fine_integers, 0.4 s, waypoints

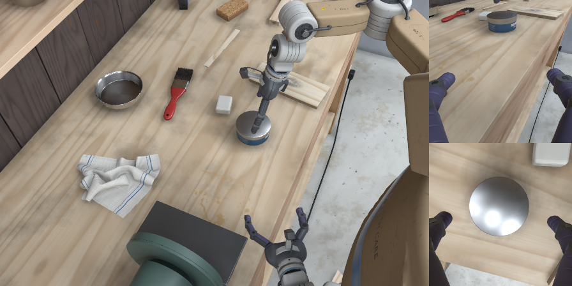R 451 -376 101, 25 7 -97, 26 -97 0, 117, tips 0 -67 146, 0 66 147. L 301 -114 50, 53 -81 -26, -84 -55 0, 113, tips 0 65 146, 0 -64 147. Camera 189 398 1019, 28 -54 -79, -90 -43 -3
45144,-37579,10148,-30514,-4063,-3987,11723,0,-6742,14571,0,6641,14656,30088,-11373,4955,18637,-10090,14268,11294,0,6511,14604,0,-6443,14681

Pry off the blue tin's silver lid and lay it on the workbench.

45882,-37309,4666,-30505,-4077,-4031,11741,0,-6737,14574,0,6671,14648,30082,-11365,4870,18638,-10099,14266,11316,0,6506,14607,0,-6429,14694
